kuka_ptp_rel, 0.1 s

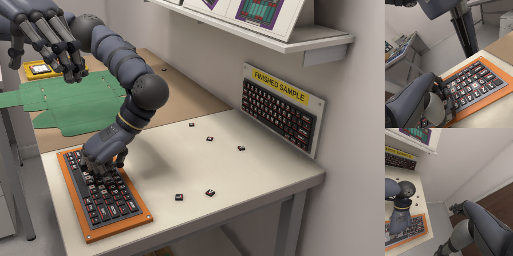R joints 110 13 -81 96 -106 96 -99, 517 34 313, 0 0 -100, 100 0 0, 96, tips 15 -12 123, 21 106 124, 4 106 125, -13 107 122, -28 104 102. L joints 77 34 -90 72 119 -91 -95, 494 171 19, -10 9 -99, 69 72 0, 4, tips 18 -32 107, 18 -58 109, 7 -44 64, -10 -42 57, -22 -41 52. Torso joints 678. Base. Camera 891 -382 485, -29 83 -47, 95 32 0

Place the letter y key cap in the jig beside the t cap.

R: PTP_REL {A1 -0.01, A2 0.08, A3 0.01, A4 0.06, A5 0.00, A6 -0.01, A7 -0.01}
L: PTP_REL {A1 -0.14, A2 -0.13, A3 -0.02, A4 -0.15, A5 -0.10, A6 0.10, A7 -0.06}
L: GRIP(8.1)
L: SET_thumb({thumb_x 0.0, thumb_y 1.6, thumb_z 0.0})
L: SET_index({index_x -0.1, index_y -1.6, index_z 0.0})
